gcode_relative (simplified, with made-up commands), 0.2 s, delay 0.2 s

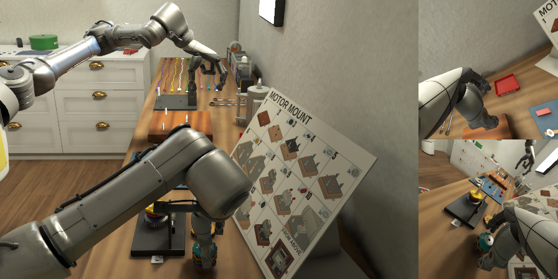R 696 -158 54, -1 2 -100, -17 99 2, 69, tips 11 7 134, 25 94 136, 7 93 136, -11 43 71. L 624 418 205, 2 0 -100, -94 -33 -2, 63, tips 12 -11 134, 26 -90 135, 7 -91 135, -11 -43 71. Base. Camera 774 -746 536, -11 91 -40, 99 13 2

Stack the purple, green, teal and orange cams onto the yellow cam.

T1 G91 G1 X-0.9 Y0.8 Z-4.0 A0.0 B0.0 C0.0 S58.4
T1 M100 (thumb) 0.0 -4.9 0.0
T1 M100 (index) 0.0 -2.5 0.0
T1 M100 (middle) 0.0 1.2 0.0
T2 G91 G1 X0.0 Y0.0 Z0.0 A0.0 B0.0 C0.0 S63.3
